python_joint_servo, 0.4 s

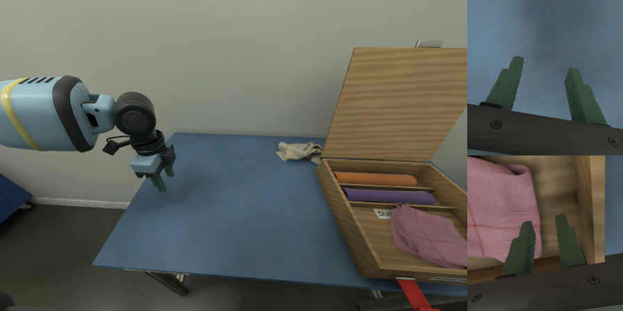R joints 130 90 -102 96 -90 90 4, 406 -582 60, -1 -1 -100, 3 -100 1, 23. L joints 142 47 -113 111 103 -79 -30, 477 226 95, 0 0 -100, 100 0 0, 46. Torso joints 381. Base. Head 5 42. Camera 207 7 450, 74 6 -67, 9 -100 0
right.servo_j([2.276, 1.570, -1.781, 1.681, -1.577, 1.571, 0.078])
right.gripper.move(0.023)
left.servo_j([2.473, 0.816, -1.976, 1.945, 1.791, -1.373, -0.515])
left.gripper.move(0.046)
torso.move(0.381)
base.move(0.000, 0.000, 0.000)
head.move(0.086, 0.732)

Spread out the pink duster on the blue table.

right.servo_j([2.282, 1.535, -1.735, 1.768, -1.560, 1.620, 0.272])
right.gripper.move(0.052)
head.move(0.084, 0.732)
